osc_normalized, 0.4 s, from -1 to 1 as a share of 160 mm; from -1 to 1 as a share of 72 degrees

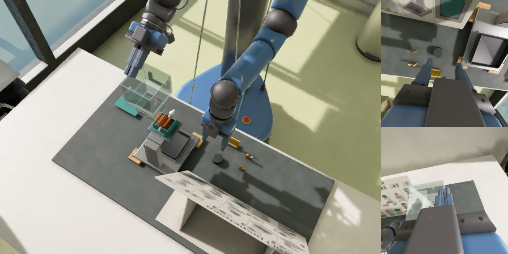R 605 -119 1114, 83 -12 -54, -14 -99 0, 3. L 573 123 858, 12 -2 -99, -14 -99 0, 58. Base. Camera 1066 262 1806, -46 -21 -86, -41 91 0

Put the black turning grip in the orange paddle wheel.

[0.007, 0.224, -0.054, 0.000, 0.000, 0.000, 1.00, 0.070, 0.114, -0.318, 0.013, 0.085, 0.006, -0.23, 0.000, 0.000, 0.000]
